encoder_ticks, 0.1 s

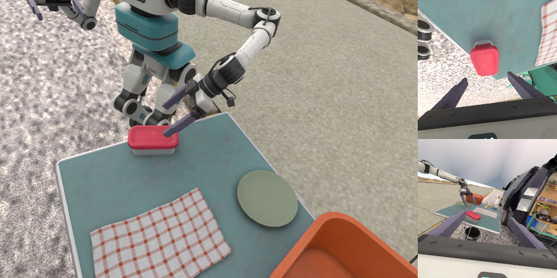R joints 10 24 1 134 -91 67 -38, 397 -48 288, 33 94 -7, 94 -32 12, 128. L joints 80 101 -87 95 -51 60 115, 427 468 149, 46 -50 -74, 74 68 0, 118. Torso joints 282. Camera 858 840 708, -60 -29 -74, -57 81 14
2160,2316,2058,3576,1011,2807,1617,128,2960,3192,1062,3133,1470,2736,3357,118,282

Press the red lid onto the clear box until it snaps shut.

2160,2316,2058,3576,1010,2807,1617,128,2971,3205,1086,3128,1469,2776,3366,118,281
